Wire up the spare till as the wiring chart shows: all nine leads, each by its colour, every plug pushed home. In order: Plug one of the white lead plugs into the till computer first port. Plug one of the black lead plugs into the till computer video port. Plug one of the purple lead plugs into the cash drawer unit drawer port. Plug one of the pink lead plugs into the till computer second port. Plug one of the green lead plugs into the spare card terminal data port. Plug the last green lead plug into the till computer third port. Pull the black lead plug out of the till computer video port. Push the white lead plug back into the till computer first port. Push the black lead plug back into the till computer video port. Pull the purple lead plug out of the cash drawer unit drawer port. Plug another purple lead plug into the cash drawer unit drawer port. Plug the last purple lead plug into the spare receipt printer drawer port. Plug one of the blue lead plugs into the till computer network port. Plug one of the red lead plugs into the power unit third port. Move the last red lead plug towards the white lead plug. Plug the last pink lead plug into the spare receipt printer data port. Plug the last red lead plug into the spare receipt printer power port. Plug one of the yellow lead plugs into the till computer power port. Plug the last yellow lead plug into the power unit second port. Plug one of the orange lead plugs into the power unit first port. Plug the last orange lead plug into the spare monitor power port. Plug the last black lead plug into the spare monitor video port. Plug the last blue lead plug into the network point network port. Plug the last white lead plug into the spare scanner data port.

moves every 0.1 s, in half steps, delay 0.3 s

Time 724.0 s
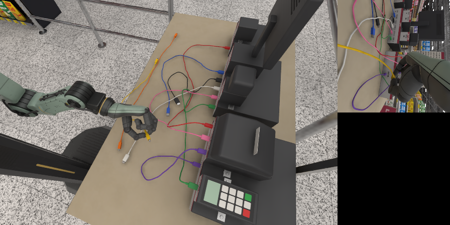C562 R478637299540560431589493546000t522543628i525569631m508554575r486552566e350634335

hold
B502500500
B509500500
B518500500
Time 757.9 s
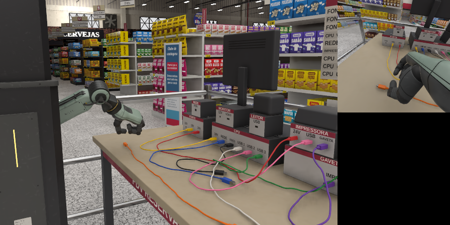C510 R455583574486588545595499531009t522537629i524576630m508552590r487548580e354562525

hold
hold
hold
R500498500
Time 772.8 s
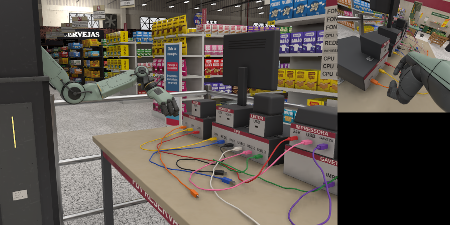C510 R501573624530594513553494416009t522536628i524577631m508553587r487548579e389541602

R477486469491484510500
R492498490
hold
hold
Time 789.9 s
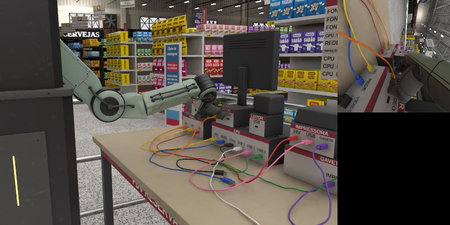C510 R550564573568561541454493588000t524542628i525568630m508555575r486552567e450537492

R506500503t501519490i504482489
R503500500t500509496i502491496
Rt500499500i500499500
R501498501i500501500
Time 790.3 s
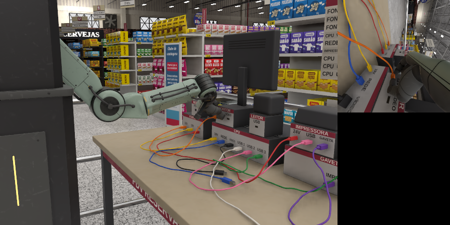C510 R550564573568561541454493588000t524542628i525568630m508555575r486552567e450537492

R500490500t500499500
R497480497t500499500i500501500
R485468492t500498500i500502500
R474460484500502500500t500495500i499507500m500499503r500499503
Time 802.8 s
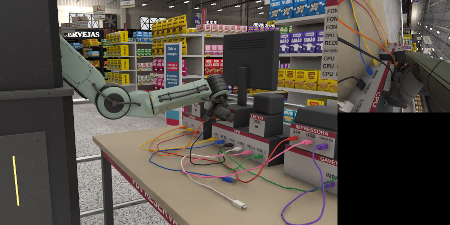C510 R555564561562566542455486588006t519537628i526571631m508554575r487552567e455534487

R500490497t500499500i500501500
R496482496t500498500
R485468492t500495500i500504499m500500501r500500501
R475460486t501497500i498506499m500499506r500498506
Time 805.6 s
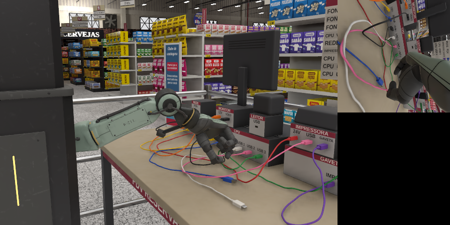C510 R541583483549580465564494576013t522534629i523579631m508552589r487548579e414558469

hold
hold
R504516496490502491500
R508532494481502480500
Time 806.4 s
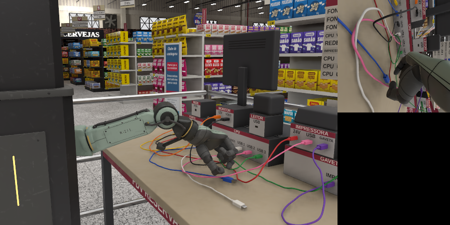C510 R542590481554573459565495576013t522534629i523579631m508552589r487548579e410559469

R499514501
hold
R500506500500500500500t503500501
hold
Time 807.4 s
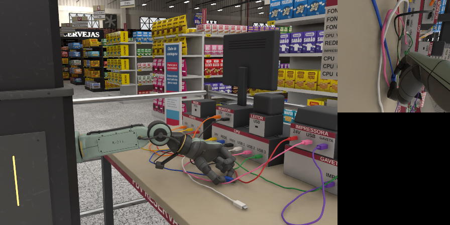C510 R543596481563561452563495577012t520534628i523579631m508552589r487548579e405560469

Ri501495500
Rt502502500i501495500
Rt501502500i500495500
Rt501499500i500499500
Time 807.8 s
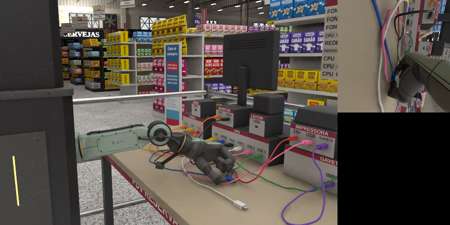C510 R543596481563561452563495577006t521538629i524573631m508552589r487548579e405560469

R499508499t502507497i502492496m500500499r500500499
Rt503516492i503484491m500500496r500500496
Rt504522489i504479487
Rm500500496r500500496
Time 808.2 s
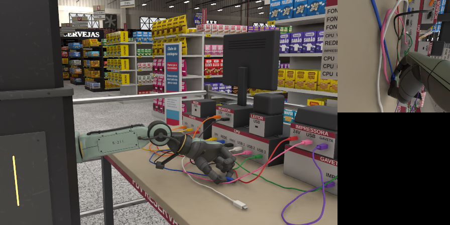C510 R543595481563561453563494577004t521539629i524570631m508552589r487548579e405560469

Rm500500496r500500497
Rt504521489i504479487m500500496r500500497
Rm500500496r500501497
R497504500
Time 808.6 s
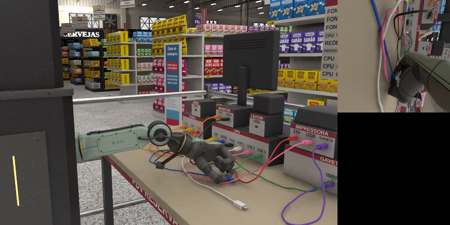C510 R543595481563561453563494577001t521541628i525569631m508552585r487548575e405560469

R496486504m500500496r500501497
R495462512
R489438530500496500500t503518491i503482489m500500497r500501497
R481428548500490500500t503514494i503485492m500501497r500501497
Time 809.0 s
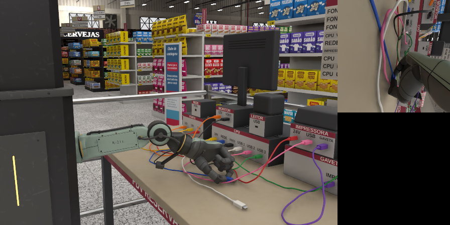C510 R543595481563562452564495577001t521541628i525569631m508552580r487549571e405560469

R475432564500482500500t502511495i501488494
R471440576500474500500t502513494i500486492m500502498r500502499
R469446582499470499500t502516492i498485491m500501500
R469452585500470500500t503518491i502482489
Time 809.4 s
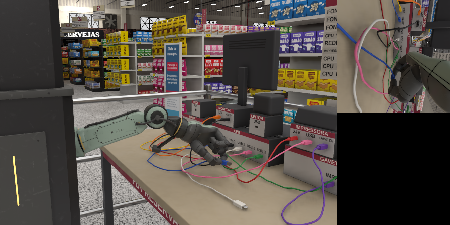C510 R540582489566561456559494580001t522541629i530568631m508553576r487550568e404560470

R469458588500470500500t503520489i500481487
R470460589501470499500t503522488i500479486
R470464589501470499500i503478485
R471468592500470500500
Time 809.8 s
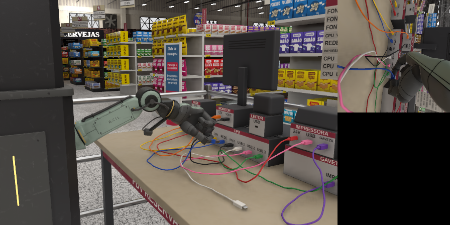C510 R533570508574561471540495591001t521541629i527569632m508554575r487552567e403560471

R471470595501470501500
R472472593501470501500
R473476595503468500500
R475478596503468500500
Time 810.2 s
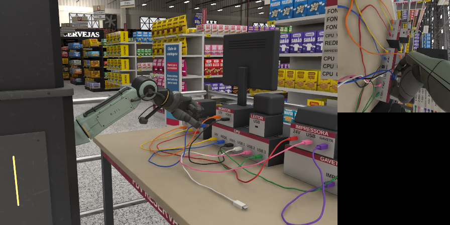C510 R526562529579560488519495598002t520541629i525569632m508554575r487552567e405560474

R475480596500470500500
R476482597501470499500
R479484597503468500500
R482486597501468501500
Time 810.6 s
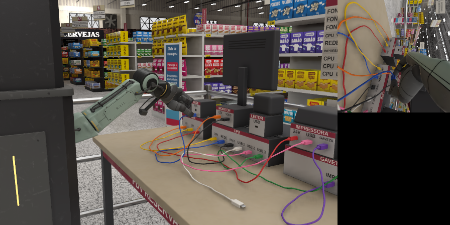C510 R520557551580560507496494600002t520541629i525569632m508554575r487552567e410559479

R484488598501470501500
R487492601503470500500
R492496601503470500500
R498500601503472500500
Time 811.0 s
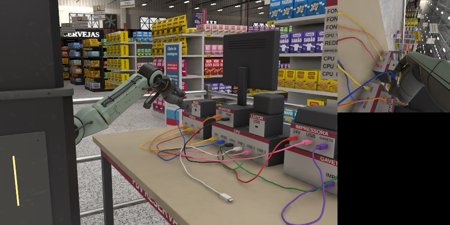C510 R515553573577559525473494596002t520541629i525569632m508554575r487552567e417555486

R508508599501482501500
R517514591
R526520572
R531522547
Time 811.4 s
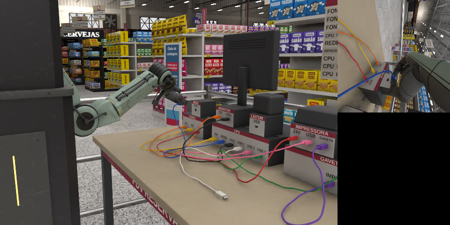C510 R513553597570559540454493589002t520541629i525569632m508554575r487552567e426550496

R519512520
R507502504501500499500t503521488i504478484
Rt503519490i504479486
Rt502515493i503483489m500500499r500500499
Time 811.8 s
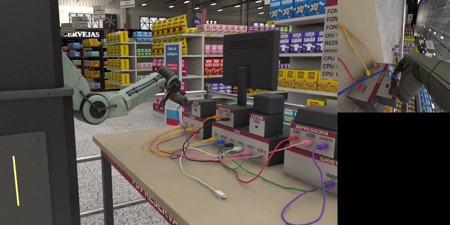C510 R519558611569559541453493588002t520541629i525569632m508554575r487552567e433542506

Rt502511495i502486492
Rt502509496i503488493
Ri503488492
Rm500500501r500500501
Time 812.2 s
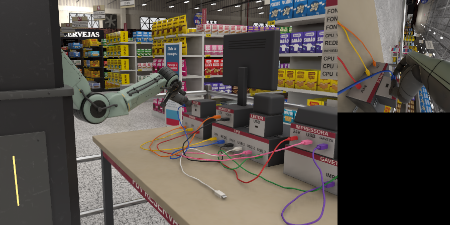C510 R519558611569559542453493588002t519541629i524569632m508554575r487552567e434542506

R500504500501500501500
R504514501503500508500
R507522504505500513500
R510520504505500513500
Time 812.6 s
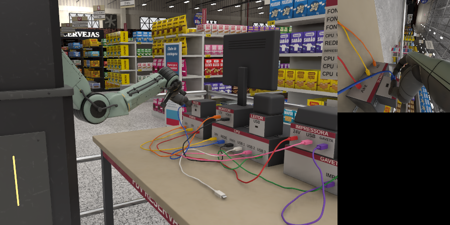C510 R519558611569559542453493588002t520540629i526568631m508554575r487552567e434542506

R510518504503502511500
R510512504
R509510505
R509504505
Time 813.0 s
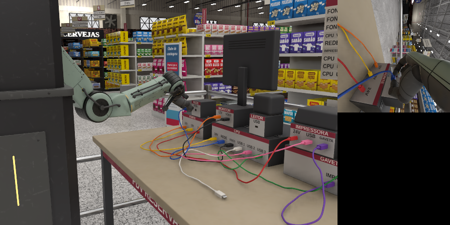C510 R521562612564563543454486588002t520540629i526568631m508554575r487552567e436541507

R509502505
R509500502
R506500503
R506498503
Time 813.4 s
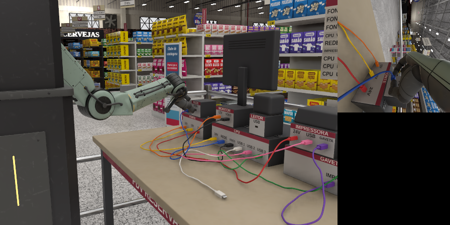C510 R523564613563564543455485588002t520540629i526568631m508554575r487552567e438539508

R506498503
R504500501
Rt500510495
Rt501513494i501486492
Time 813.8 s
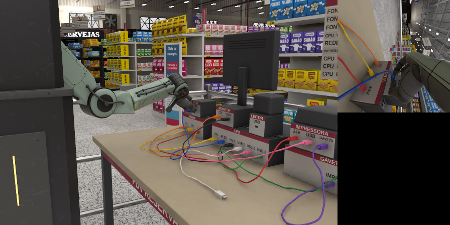C510 R524564613563564543455485588002t520540629i526568631m508554575r487552567e439538509

Rt501515493i501485490
R501500501501500501500t502518491i503481488
R503500503t502520490i502480487
R503498506501498501500t503522489
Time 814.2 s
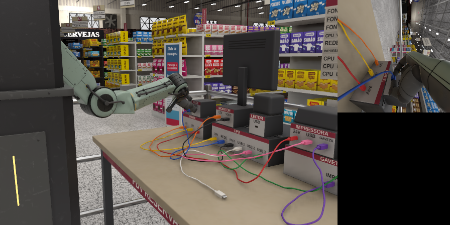C510 R524564614563564543455485588002t519540628i525568631m508554575r487552567e439537509

R506496505501500501500i502479486
R507496504501500501500i503479485
R507498504
hold
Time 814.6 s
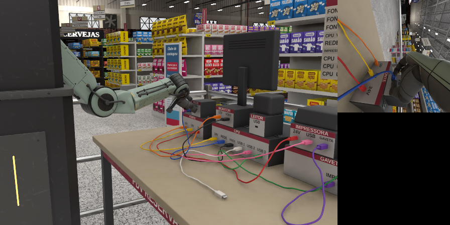C510 R525564614562564544455484588002t518540628i526568632m508554575r487552567e440537509

R507498504
R509498505
R510498507
R510498507
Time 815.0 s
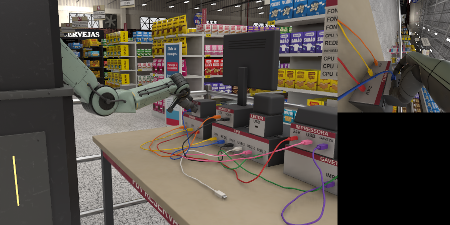C510 R525564614562565544455483588002t518540628i526568631m508554575r487552567e441536509

R512498508
hold
R515498508
hold
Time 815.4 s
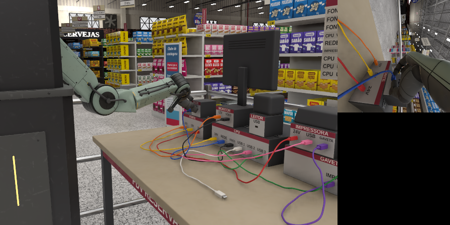C510 R526564614562565544455483588002t519540628i526568631m508554575r487552567e441536510

R516498509
hold
R513498506
hold
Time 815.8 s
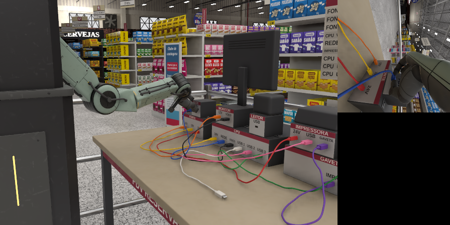C510 R527564615562565544455483588002t519540628i526568631m508554575r487552567e442535510

R515498508
R516498509
Rt506522488i503480486
hold
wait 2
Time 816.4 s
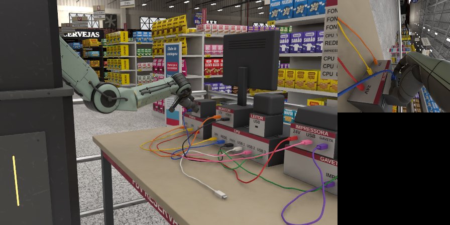C510 R527564615562565544455483588002t519540628i526568631m508554575r487552567e442534510

R510498504t503515494i502486492
R504498501t500504499i500496499
Rt500499500i501500500
R504496501i501501500
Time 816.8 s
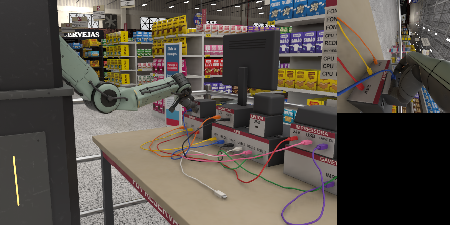C510 R527564615562565544455483588003t520540628i525568631m508554575r487552567e442534511

R503488500t500498500
R497480497i500501500
R485468492t500496500i500503499
R474460484t501493501i499509499m500499505r500498504
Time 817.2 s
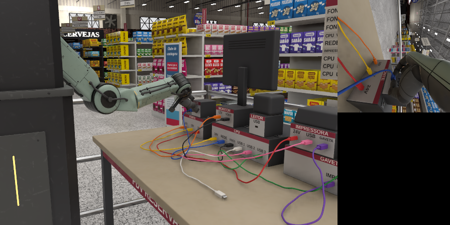C510 R527564615562564544455483588004t520538628i525569632m508554575r487552567e442535510

R469458466500506500500t501495500i498508499m500498509r500497507
R468462446499512501500t501499501m500499510r500497508
R472468429497518503500t501502500m500500507r500498507
R480478412497524503500m500500505r500499505
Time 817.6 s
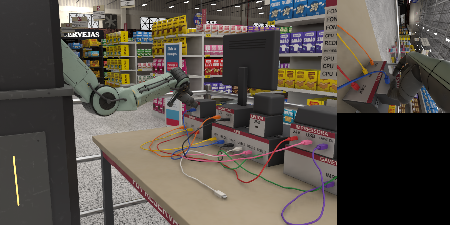C510 R524557613562564544455483588010t520534628i525573631m508554576r487552568e440537509

R488488400497528503500r500500504
R494494397496530504500m500500502
R498500398496532504500
R499504400496532504500m500500501
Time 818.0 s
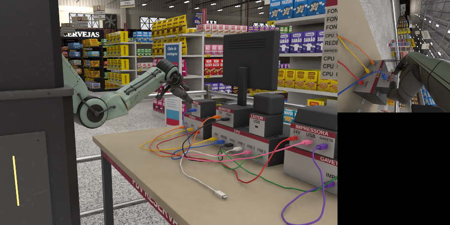C510 R519550597567566535467484593013t522534628i524578630m508553587r487548577e431546500

R501506398496532504500
R502506399496532504500
R504510398496532504500
R505512399496532504500
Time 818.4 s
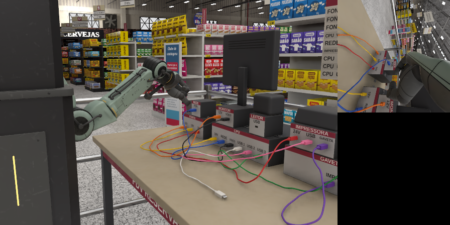C510 R518550574571569518490485598013t522534628i524579630m508552589r487548580e423553491

R506512401496532504500
R511512402496532504500
R512516400496532504500
R512518400497532503500
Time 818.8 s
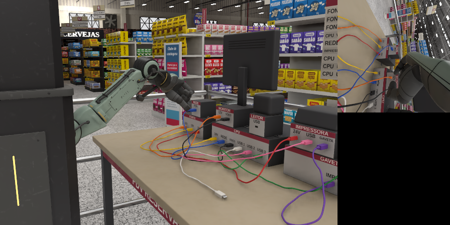C510 R519551551570571500514486598013t522534628i524579630m508552589r487548580e415557483

R514518402499532504500
R514520402497532506500
R515522400499532504500
R515524400499532504500
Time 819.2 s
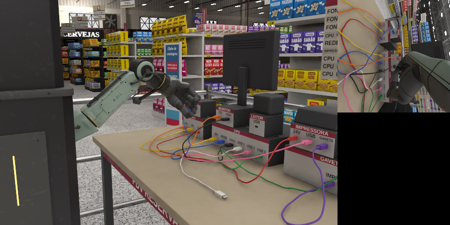C510 R521554528566573483537488592013t522534628i524579630m508552589r487548580e410559477

R515526400499532504500
R515528403499532504500
R517530404499532504500
R517532404499532504500
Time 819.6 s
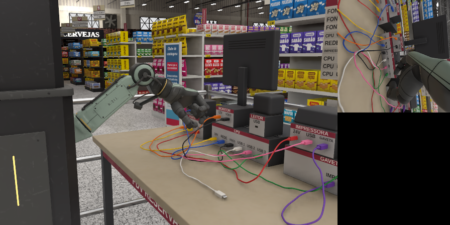C510 R524559506557576468558490581013t522534628i524579630m508552589r487548580e407560473

R517536404502532504500
R517540407502530504500
R515548409500528503500
R516554414500522503500
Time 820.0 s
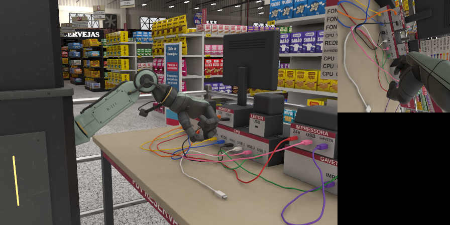C510 R528566484545578456576492565013t522534628i524579630m508552589r487548580e406560471

R511560429499514501500
R507564450
R503552473
R501526490
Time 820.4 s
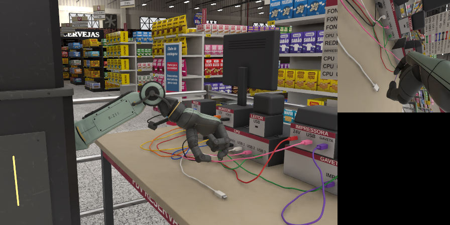C510 R531576463533580450588494548013t522534628i524579630m508552589r487548580e407560468

hold
R500500500
hold
hold
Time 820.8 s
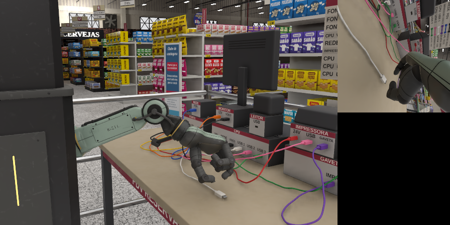C510 R532586456532580448589494545013t522534628i524579630m508552589r487548580e405560467

R501518499487500494500
R504534498475500488500
R501540501472498486500
R500538503472498486500
R499532501481498491500
